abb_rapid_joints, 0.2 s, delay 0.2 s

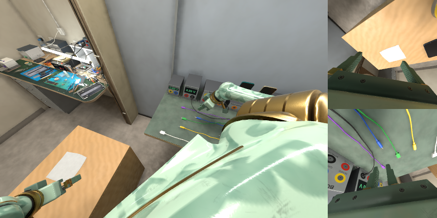R joints -48 57 32 109 85 -60 2, 292 -522 116, 41 8 -91, -19 98 0, 22. L joints -1 24 -11 131 59 -116 53, 373 239 144, 40 -9 -91, 19 98 -1, 110. Torso joints 429. Base. Head -40 51. Camera 96 -49 661, 48 -40 -78, -64 -77 0
T_ROB_R: MoveAbsJ [-48.4,56.7,32.3,108.9,84.6,-59.7,1.9], vmax, fine, tool0;
T_ROB_R: g_MoveTo 21.6;
T_ROB_L: MoveAbsJ [-1.4,24.3,-10.7,130.6,58.8,-116.0,52.8], vmax, fine, tool0;
T_ROB_L: g_MoveTo 110.0;
Set_torso [429.5];
Set_base [0.0,0.0,0.0];
Set_head [-39.6,51.2];

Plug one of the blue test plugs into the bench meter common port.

T_ROB_R: MoveAbsJ [-44.2,55.7,25.5,100.5,94.0,-58.1,-25.6], vmax, fine, tool0;
T_ROB_L: MoveAbsJ [-1.5,24.2,-10.7,130.6,58.7,-116.0,52.7], vmax, fine, tool0;
Set_base [-0.1,0.0,0.0];
